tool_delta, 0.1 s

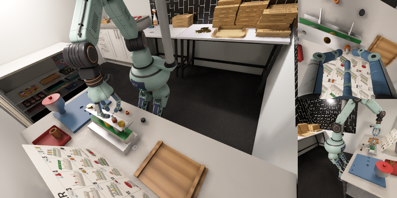R -233 386 402, 0 100 0, 70 0 -71, 29, tips 0 -23 146, 19 11 146, -19 12 146. Base. Camera 1397, -11 65 75, 99 17 0

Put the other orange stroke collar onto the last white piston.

R506493469500500501499t500499500i501501500m500500500 B500500500
